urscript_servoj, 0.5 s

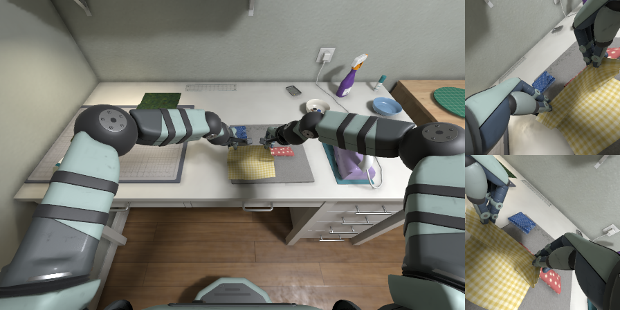R joints 103 30 57 86 34 12 -32, 622 -132 245, 0 21 -98, 100 3 0, 0, tips 13 37 105, 18 44 106, 3 39 106, -10 38 102. L joints 105 4 50 75 34 9 -12, 619 -11 243, -2 -22 -98, -100 4 1, 0, tips 12 -37 105, 18 -44 106, 3 -41 107, -11 -38 102. Torso joints 811. Base. Head 0 52. Camera 132 -1 817, 61 0 -79, 0 -100 0
servoj([1.7892, 0.5284, 0.9917, 1.4973, 0.5848, 0.2133, -0.5636]) # right
rq_move(255) # right
set_thumb([0.013, 0.037, 0.105]) # right
set_index([0.018, 0.044, 0.106]) # right
set_middle([0.003, 0.039, 0.106]) # right
set_ring([-0.010, 0.038, 0.102]) # right
servoj([1.8277, 0.0781, 0.8796, 1.3171, 0.5971, 0.1582, -0.2093]) # left
rq_move(255) # left
set_thumb([0.012, -0.037, 0.105]) # left
set_index([0.018, -0.044, 0.106]) # left
set_middle([0.003, -0.041, 0.107]) # left
set_ring([-0.011, -0.038, 0.102]) # left
set_torso([0.811])
set_base([0.000, 0.000, 0.0000])
set_head([0.0009, 0.9072])

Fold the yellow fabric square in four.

servoj([1.7196, 0.5513, 0.9727, 1.5429, 0.4569, 0.3867, -0.6092]) # right
set_thumb([0.014, 0.047, 0.102]) # right
set_index([0.017, 0.035, 0.103]) # right
set_middle([0.003, 0.035, 0.104]) # right
set_ring([-0.011, 0.038, 0.102]) # right
servoj([1.7781, 0.0794, 0.8420, 1.3671, 0.5245, 0.3514, -0.1987]) # left
set_thumb([0.014, -0.054, 0.099]) # left
set_index([0.016, -0.031, 0.101]) # left
set_middle([0.004, -0.034, 0.103]) # left
set_base([0.000, 0.000, 0.0001])
